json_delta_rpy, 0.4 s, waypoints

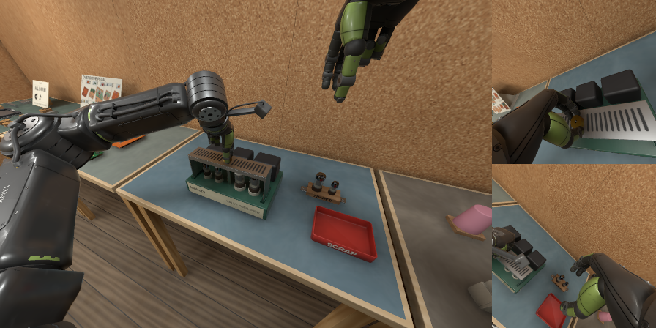R 420 -50 388, 0 0 -100, 100 0 0, 61, tips 15 9 124, 24 85 126, 6 85 125, -10 40 66, -21 39 60. L 486 173 173, 0 1 -100, -97 -25 -1, 19, tips 17 -29 124, 23 -64 125, 5 -63 125, -10 -42 56, -22 -42 51. Camera 107 22 445, 78 19 -60, 24 -97 0

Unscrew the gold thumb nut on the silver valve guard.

{"right": {"rotation": {"roll": 0.0, "pitch": -0.1, "yaw": 0.0}, "thumb": {"thumb_x": 0.2, "thumb_y": -0.2, "thumb_z": 0.0}, "index": {"index_x": 0.2, "index_y": 0.0, "index_z": 0.0}, "middle": {"middle_x": 0.5, "middle_y": 0.0, "middle_z": 0.4}, "ring": {"ring_x": 0.0, "ring_y": 0.1, "ring_z": -0.4}, "little": {"little_x": 0.3, "little_y": 0.0, "little_z": -0.1}}, "left": {"position": {"x": -0.7, "y": 0.0, "z": 2.9}, "rotation": {"roll": 0.0, "pitch": 0.1, "yaw": -11.5}, "grip": 0.46, "thumb": {"thumb_x": -0.8, "thumb_y": 17.2, "thumb_z": 0.3}, "index": {"index_x": 0.1, "index_y": -17.8, "index_z": 0.2}, "middle": {"middle_x": -0.6, "middle_y": -17.5, "middle_z": 0.3}, "ring": {"ring_x": 0.9, "ring_y": 1.6, "ring_z": 3.9}, "little": {"little_x": 0.0, "little_y": 1.0, "little_z": 3.9}}}
